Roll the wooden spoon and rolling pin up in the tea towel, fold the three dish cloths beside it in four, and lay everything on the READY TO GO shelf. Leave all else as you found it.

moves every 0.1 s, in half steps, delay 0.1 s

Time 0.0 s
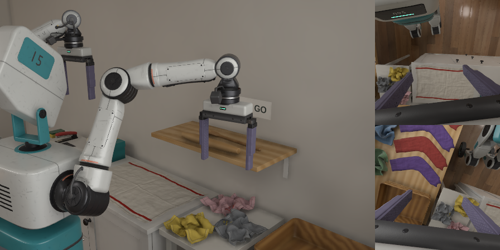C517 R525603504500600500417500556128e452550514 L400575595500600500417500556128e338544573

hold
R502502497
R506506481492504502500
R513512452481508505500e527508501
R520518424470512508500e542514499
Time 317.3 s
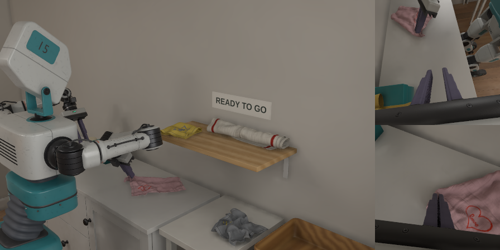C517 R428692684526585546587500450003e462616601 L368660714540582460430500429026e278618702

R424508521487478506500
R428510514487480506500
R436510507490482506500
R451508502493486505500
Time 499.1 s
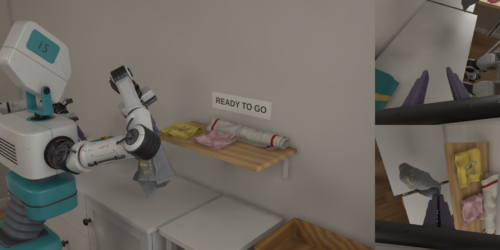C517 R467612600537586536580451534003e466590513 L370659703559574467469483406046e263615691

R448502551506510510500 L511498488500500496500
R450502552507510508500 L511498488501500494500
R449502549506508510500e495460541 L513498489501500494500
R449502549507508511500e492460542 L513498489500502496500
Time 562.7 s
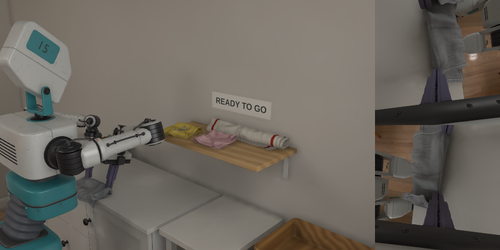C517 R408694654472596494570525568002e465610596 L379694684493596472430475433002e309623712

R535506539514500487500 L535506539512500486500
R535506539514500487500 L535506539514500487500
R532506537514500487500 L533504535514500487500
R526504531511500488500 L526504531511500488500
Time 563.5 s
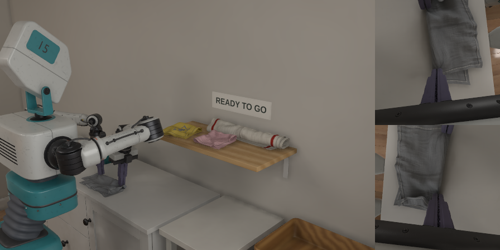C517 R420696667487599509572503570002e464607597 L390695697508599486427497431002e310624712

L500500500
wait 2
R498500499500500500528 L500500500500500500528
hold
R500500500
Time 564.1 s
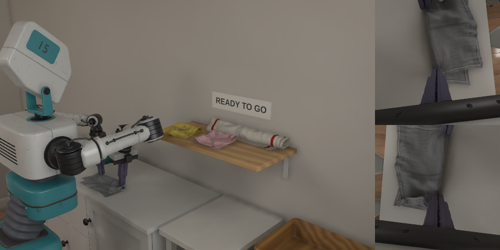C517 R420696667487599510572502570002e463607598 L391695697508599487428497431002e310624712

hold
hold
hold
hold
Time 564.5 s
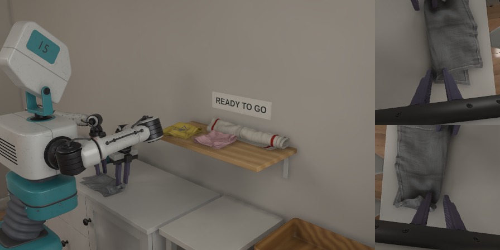C517 R420696667487599510572502570030e463607598 L391695697508599487428497431030e310624712

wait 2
R501482498 L497484501
R503466499e502478492 L496466502
R503454499500502500500e500470491 L496452502500498500500
R502452497499506502500e500470491 L496450502500494500500
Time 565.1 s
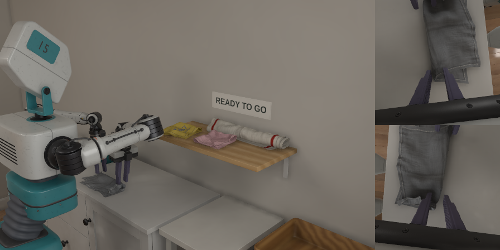C517 R421692667487599510572502570030e464605597 L390692697508599487428497431030e310622712

R503460495497516501500 L494462503501484503500
R503472490496526500500 L491478500499472506500
R501482487494532499500 L488486498498466508500
R500486484494534499500 L484486496498466508500
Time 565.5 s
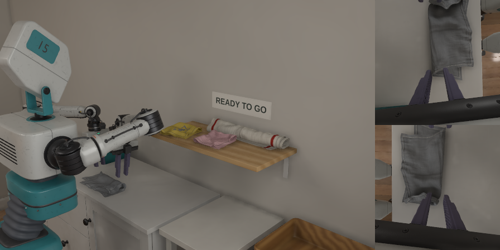C517 R421683666488599510579504561030e464599595 L389684697508599488437495423030e309619712

R498488480496532500500 L483488493498466508500
R499488478496532500500 L483492490498466508500
R497490477494532499500 L482492487498466508500
R494492478494532499500 L480494486498466508500
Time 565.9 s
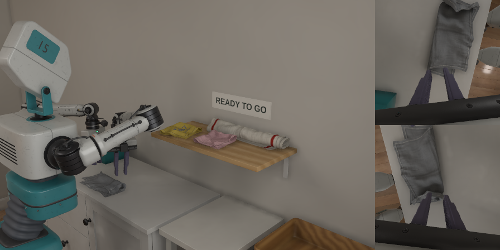C517 R421680662491599509592505539030e464595593 L385681696505599488459491409030e307618712

R492494477496532500500 L480496486498466508500
R493496480496534500500 L480496486498468508500e488492500
R492498482494534499500 L482496487499468506500e489490499
R491498483494532499500 L485498487499466506500
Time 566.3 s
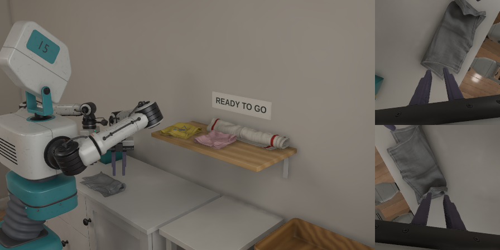C517 R419679657493600507599505515030e463591592 L381680693503599487484488402030e305617711

R490498485496532500500 L486500488500466509500
R489500487497534498500 L486502488500466509500
R490500490497534498500 L489502487502466508500
R489500491498532499500 L489502487502468508500
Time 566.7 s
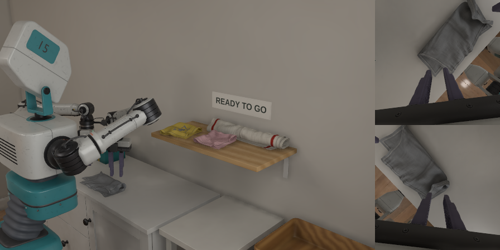C517 R417679654496600505599505489030e461588592 L378680690500599488511488401030e303616711

R490502490498532499500 L490500485502468508500
R491502488496534500500 L491500483502466508500
R488502489496534500500e485482505 L491502483504466509500
R489502491498534499500 L491504483504466509500
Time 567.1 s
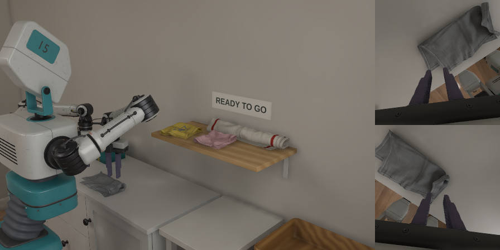C517 R415679652498600503593503464030e459585593 L375680687497599489536491407030e304616711

R489502491498534499500 L492504482502468508500
R490504490497532498500 L495504481502468508500
R489504491497530498500 L494506483502470508500
R490502494498526499500 L495506485500474507500e506494501
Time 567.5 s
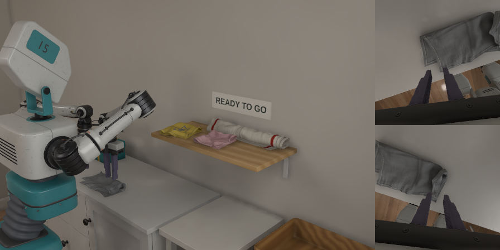C517 R413680649499600502581501442030e456582595 L374681683493599491558497419030e307616712

R491502495497520501500 L496504486500480504500
R495502497497514501500 L500502491501486503500
R497502501500506500500 L500502496
hold
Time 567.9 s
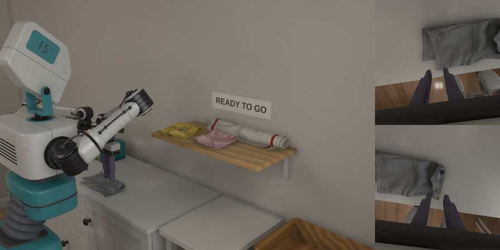C517 R411680648500600500571500429030e454581596 L373682680491599490571500429030e308615712

hold
hold
R498506496500500500510 L502508497
R492512493 L503516490
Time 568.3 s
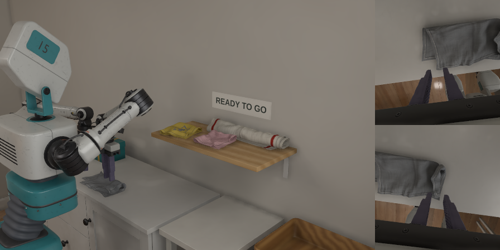C517 R411680648500600500571500429030e454581596 L373682680491599490571500430030e308615712

R491520492 L504526484
R489526491 L504534484
R491532492 L502536488
R496534495 L499534490
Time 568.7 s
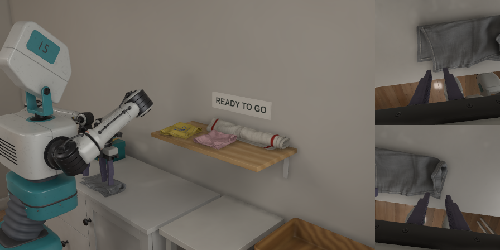C517 R408685647500600500571500429040e454582597 L374688677490599490571500429030e310618712

R498536499 L498534492
R500536500 L499532495500500500500
R500530500 L497526498
R500524500 L498518499
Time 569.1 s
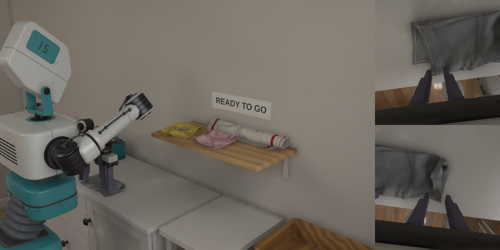C517 R408693646500600500571500429040e453586600 L373696676490599490571500429030e311621712

R500512500
L500502500
R500500500
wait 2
L500502500
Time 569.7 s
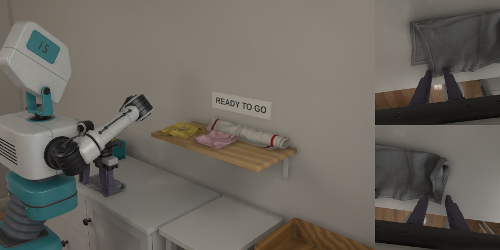C517 R408695646500600500571500429040e453587601 L373697676490599490571500429030e311622712

L500504500
L500506500
L500506500
L500506500
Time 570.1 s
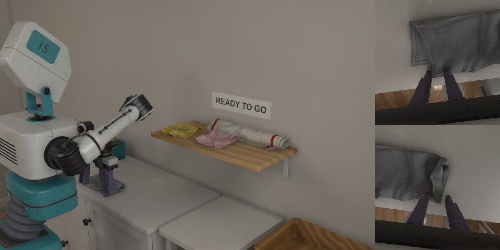C517 R408695646500600500571500429040e453587601 L373698676490599490571500429030e311622712

L500508500
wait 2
L500508500499500502497
hold
L500506500
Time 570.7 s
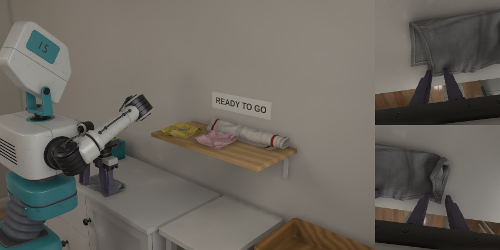C517 R408695646500600500571500429040e453587601 L373698676490599490571500429030e311623712

hold
L497506501502500501497
hold
L497506501500500500497
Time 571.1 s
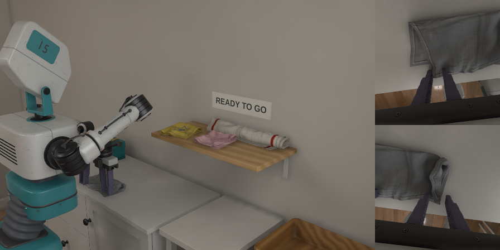C517 R408695646500600500571500429040e453587601 L373698676490599491571500429025e311623712

hold
L498506499499500502497
L498508499
L498508499499500502497
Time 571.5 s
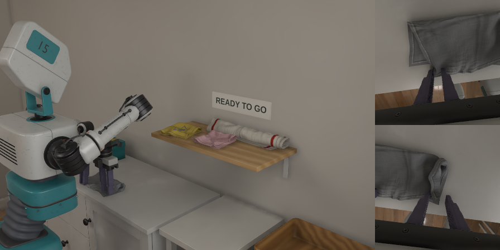C517 R408695646500600500571500429040e453587601 L373698676491599490571500429019e311623712

hold
L497506501500500500497
hold
L498508499499500502497
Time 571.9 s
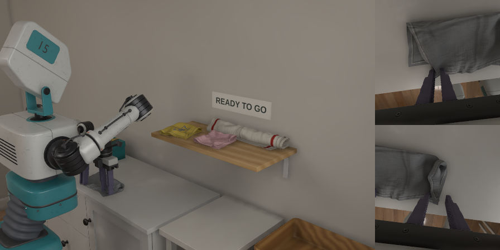C517 R408695646500600500571500429040e453587601 L373698676491599490571500429014e311623712

hold
L498506499499500502497
hold
L498508499500500500497
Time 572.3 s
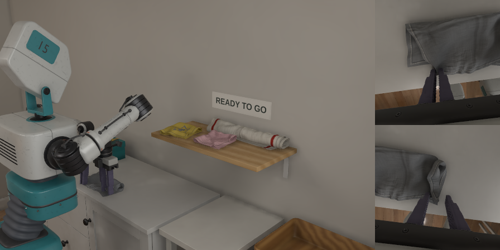C517 R408695646500600500571500429040e453587601 L373698676490599490571500429008e311623712

hold
hold
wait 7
R500500500498500499495
hold
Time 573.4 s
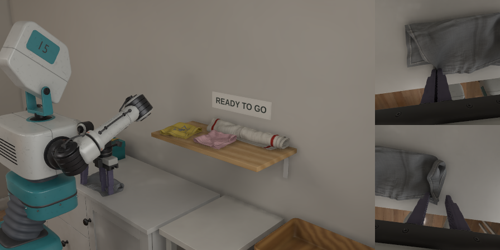C517 R408695646500600500571500429040e453587601 L373698676491599491571500429003e311623712

hold
hold
hold
R500500500500500500495
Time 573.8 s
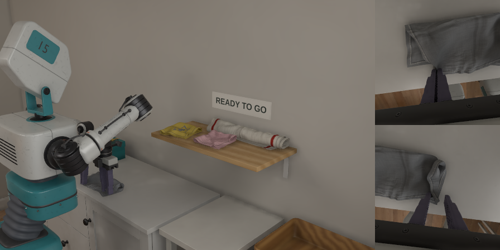C517 R408695646500600500571500429035e453587602 L373698676491599491571500429003e311623712

hold
R502500501500500500495
hold
R502500501500500500495
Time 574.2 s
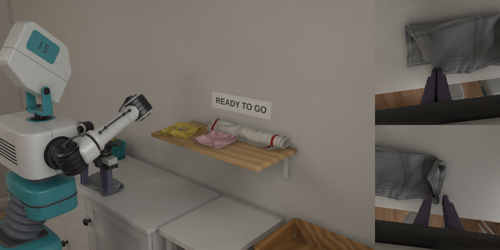C517 R408695646500600500571500429025e453587602 L373698676491599491571500429003e311623712

hold
R499502502500500500495
hold
R500500500500500500495
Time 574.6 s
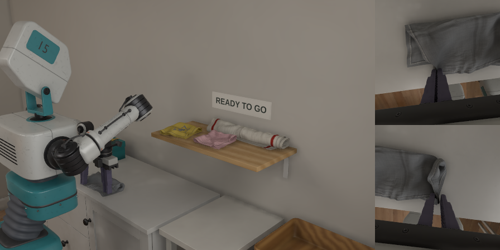C517 R408695646500600500571500429015e453587602 L373698676491599491571500429003e311623712

hold
R500500500500500500497
hold
R500500500500500500497
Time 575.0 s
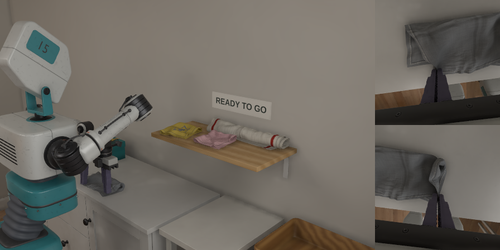C517 R408695646500600500571500429004e453587602 L373698676491599491571500429003e311623712

hold
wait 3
R501496503500500500504 L501500503499500502497
R502490504 L501492505
R505480503 L505480512502502501500
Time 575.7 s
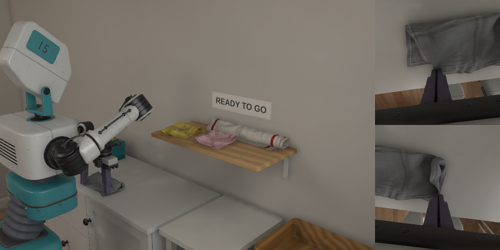C517 R408695646500600500571500429002e453587602 L373698676491599490571500429003e311623712

R505474503500502500500 L507468516503504499504
R507472504499504502500 L512462519
R509470508499504502500 L514460524501502498500
R510468510500504500500 L516462525504504498500
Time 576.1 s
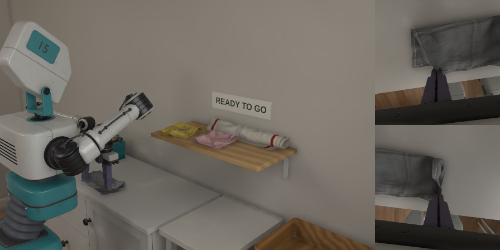C517 R409690647500600500570500428002e454585599 L375692679491599492569500428002e312620712

R511468513500504500500 L515464530504504498500
R513470514500504500500 L519466531504506498500
R513472517500504500500 L520468534504506498500
R516472521500506500500 L520470537505504496500
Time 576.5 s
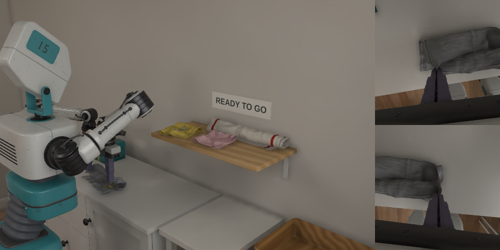C517 R412683650499600500567500426002e454583597 L379684685492600494567501426003e312617712

R518474522500506500500 L521474540505504496500
R519478523500504500500 L526478540505504496500
R518480524501504498500 L527482538505504496500
R519484523499504497500 L523486536505504496500
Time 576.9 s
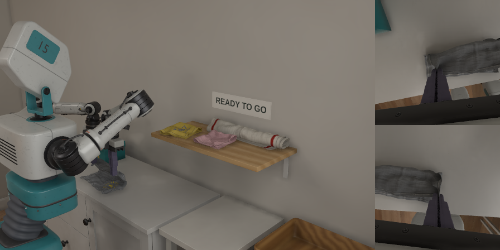C517 R415677655499600500565501424002e455582596 L384678693495600497564500423003e314614712

R518488522498504499500 L521488532505504496500
R514494515498504499500 L517492526
R510496510 L514496520504502498500e507490500
hold
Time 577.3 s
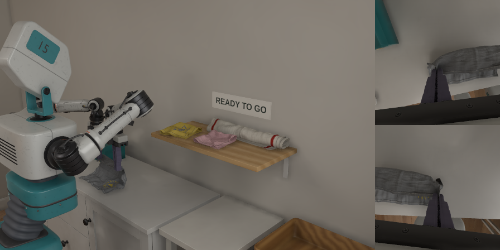C517 R419674659499600500562501422003e454582597 L389675700498600499562500422003e316614712

R503502499
L499502502
hold
L497502501
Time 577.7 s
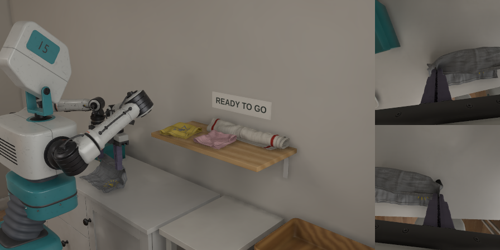C517 R419673660500600500562501422003e454582597 L390675701499600500561500421003e316613712

R499504495502500504500 L493502496
R493506492508500507500 L486504492
R488510489513500510500 L480506486499498502500
R485514487517498514500e535502458 L476510482499496502500
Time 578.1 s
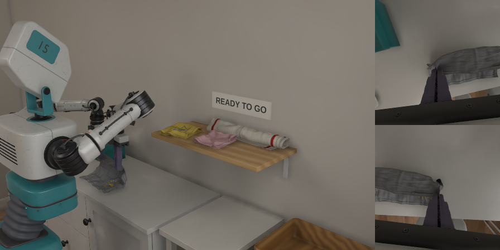C517 R419674660497600504562505422003e456583595 L389675700499600500561500421003e315613712

R482518483521498519500e543508449 L471514479498496503500
R480520482525498521500e546516443 L470518476498496503500
R479524481525498521500e542522446 L472520477498496503500
R477526480523498520500 L472522480498496503500
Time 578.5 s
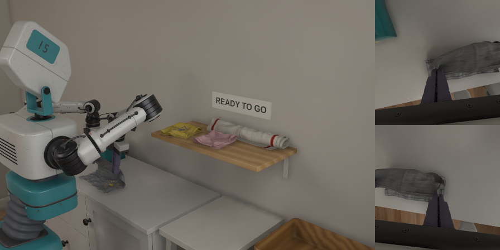C517 R415677657484597520561525425002e464584585 L383678696498600498563500423003e311614712

R477528480521498519500 L474526481497496505500
R477530480520498518500 L476530482495498504500
R478532483518498517500 L479532484495498504500
R481532485518498517500 L481532485497498505500
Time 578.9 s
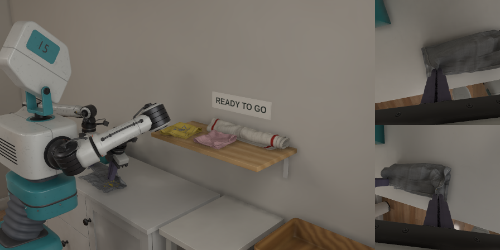C517 R410683653471589535557546432002e471590576 L378683692495600496565500424003e308616712

R485532487517498514500 L485534487
R486534488514500512500 L488536489499500502500
R488532489512500511500 L489534491497500501500
R493528492511500509500 L492530493
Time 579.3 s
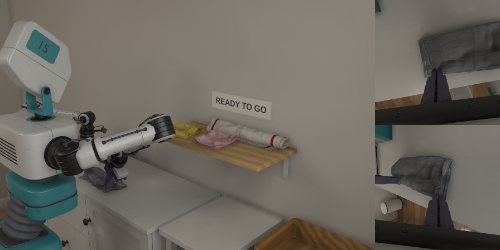C517 R407690650461580545552560439002e476599570 L374691689493600494566501425003e307619712

R494522494508500507500 L494524494
R497514498504500505500 L497516498499500502500
R500508500 L498508499
hold
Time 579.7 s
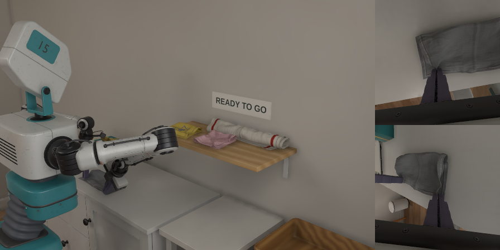C517 R405695649457575550549566443002e478608566 L373696688492599493566500425003e306621712

hold
hold
R500498500502500501510 L500500500500500500530
hold
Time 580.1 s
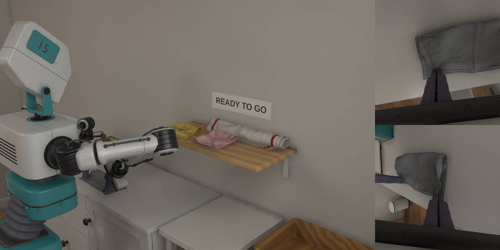C517 R405696649457575550549566443002e478608566 L373696687492599493566500425003e306621712

R500500500500500500500
hold
hold
hold
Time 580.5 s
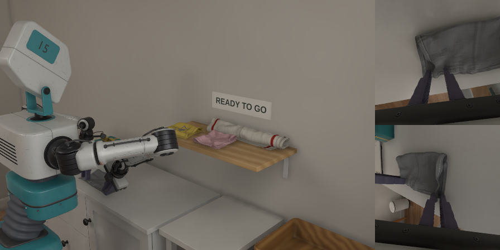C517 R405695649456575550549567443012e478609566 L373696688492599493566500425033e306621712

hold
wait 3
R508496491 L500486500
R518492480e504498468 L497470501
R525484477498500499500e507500456 L495456504499502497500
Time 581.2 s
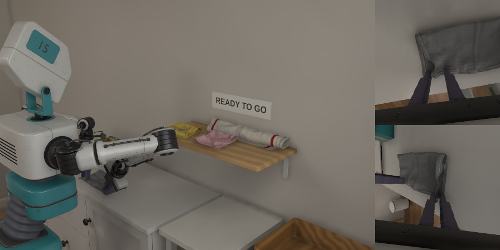C517 R406695648456575550549567443012e479608565 L373695688492599493566500425033e306621712

R521480480496500495500e505498464 L493450508499506495500
R511470493493500489500e499472495 L487450518495512488500
R502462504487500483500e488450530 L479454529490520481500
R496456516484500479500 L468460539489524475500
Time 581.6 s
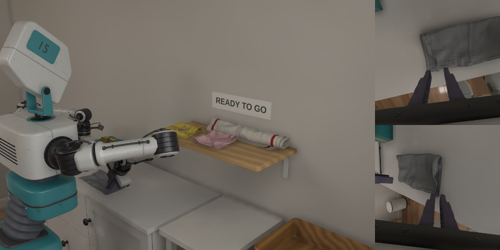C517 R410690644459578548551563441012e479606558 L371685690496600492562496422033e300617711

R493458521483502477500 L464464546489524475500
R493466524485502478500 L466464547489526475500
R491478527485502478500 L465466545491526476500
R486488533485502478500 L466466543495526476500
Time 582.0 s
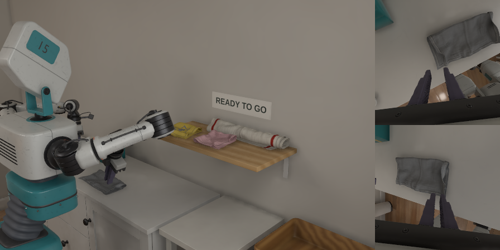C517 R409682648473588539559546434012e474593571 L364676699513598482544478413033e281617704

R480494539485502478500 L469466542500528475500
R475498543485502478500 L472468541500528475500
R471498550485500478500 L471470539500528475500
R465498558485500478500 L471470539501528478500
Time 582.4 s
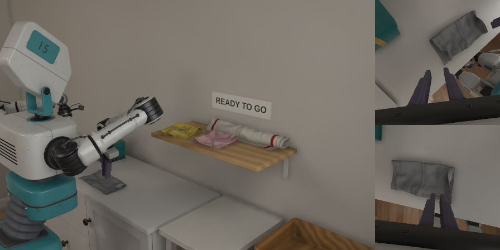C517 R405680657490596528565528429012e462586590 L357669708527593476521470407033e270616697

R460498562485502478500 L471470539501526478500
R461500561489502480500 L474474533501524478500
R464500555489502482500 L478480527500522479500
R471498543494500487500 L484484521501516487500
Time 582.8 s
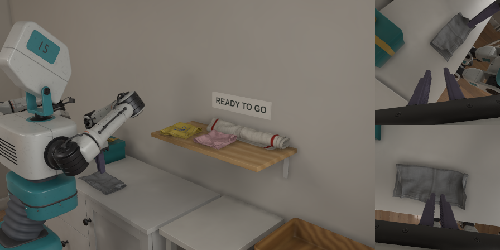C517 R397680670506599516567508426012e443586609 L351662716538588470497469405033e266616693

R479498532496500491500 L489490515500512491500
R491500516 L496494507
R497500505
hold
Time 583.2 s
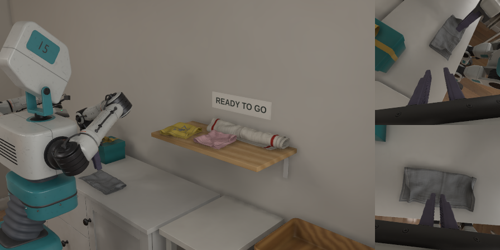C517 R392679677513598511567500426012e431588616 L349660720542584466486469406033e266616693

hold
R503508502500500500540
R505518503500500500540
R507530504500500500540
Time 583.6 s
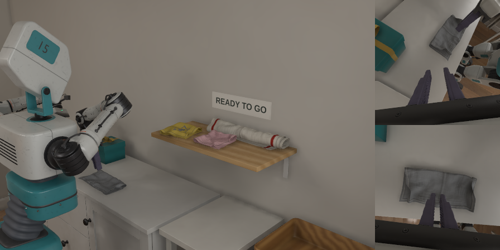C517 R392680677513598512567500426012e431589616 L349660720541585466486470406033e266616693

R507538504500500500540
R509540505500500500529e507528508
R509540505e515538506
R510540503500502500500e515544506
